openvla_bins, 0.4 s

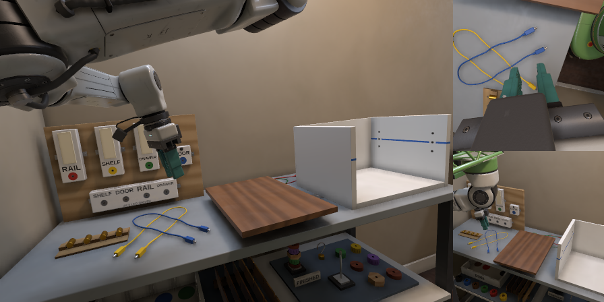R -134 54 562, 26 93 27, 62 5 -78, 26. Base. Camera 305, -10 -98 -14

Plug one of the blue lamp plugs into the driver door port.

142 148 142 142 218 127 71 128 128 128
